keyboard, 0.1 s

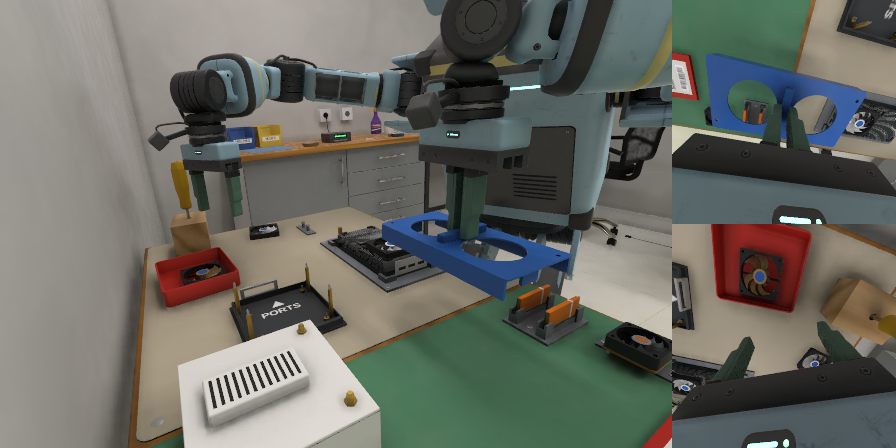R -237 159 622, 0 100 -1, -84 0 55, 89. L 142 137 373, -1 100 1, -45 -1 89, 9. Base. Camera 274, -2 32 95, 100 6 0

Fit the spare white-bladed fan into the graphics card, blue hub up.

R> d7 w24 q8 L> x9
